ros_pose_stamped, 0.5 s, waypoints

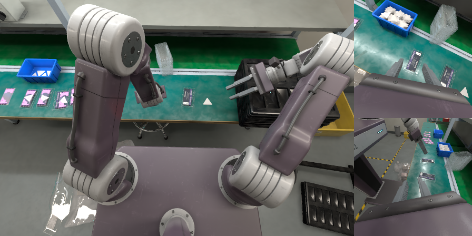R 406 -209 156, -12 81 -58, 93 29 22, 32. L 433 125 93, 55 14 -82, 25 -97 1, 62. Camera 3 0 755, 43 1 -90, 2 -100 0
right_pose: {position: {x: 0.4057, y: -0.2094, z: 0.1557}, orientation: {x: -0.483, y: -0.744, z: -0.346, w: 0.305}}
right_gripper: {position: 0.0321}
left_pose: {position: {x: 0.4330, y: 0.1247, z: 0.0931}, orientation: {x: -0.947, y: -0.122, z: -0.297, w: 0.035}}
left_gripper: {position: 0.0619}

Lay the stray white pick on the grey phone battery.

right_pose: {position: {x: 0.4297, y: -0.1786, z: 0.1087}, orientation: {x: -0.328, y: -0.901, z: -0.165, w: 0.230}}
left_pose: {position: {x: 0.4327, y: 0.1246, z: 0.0935}, orientation: {x: -0.947, y: -0.122, z: -0.296, w: 0.036}}
